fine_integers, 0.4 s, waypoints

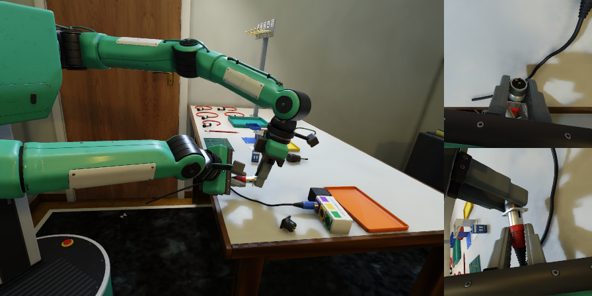R 717 250 50, 31 81 -49, 29 -58 -76, 18. L 760 272 53, -22 -8 -97, 40 -92 -1, 23. Camera 914 -289 347, -41 84 -35, 88 46 8
71704,25011,4987,-21237,-1416,-5224,1806,76048,27184,5296,30158,6369,-3627,2273

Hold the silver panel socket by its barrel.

72600,25446,5021,-21228,-1438,-5472,41,75922,27135,5273,30150,6356,-3684,12
